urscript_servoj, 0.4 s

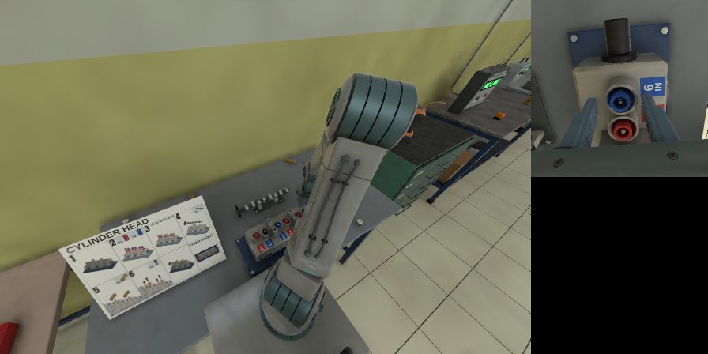R joints 65 20 19 135 -13 27 -125, 300 -254 142, 2 0 -100, -100 0 -2, 46. Torso joints 604. Base. Head -29 45. Camera -5 110 779, 62 -35 -70, -49 -87 0
servoj([1.1270, 0.3451, 0.3394, 2.3522, -0.2240, 0.4634, -2.1761])
rq_move(148)
set_torso([0.604])
set_base([0.000, 0.000, 0.0000])
set_head([-0.5100, 0.7782])

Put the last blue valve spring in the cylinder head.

servoj([1.1384, 0.3332, 0.3492, 2.3509, -0.2123, 0.4759, -2.1874])
set_base([0.000, 0.000, 0.0002])
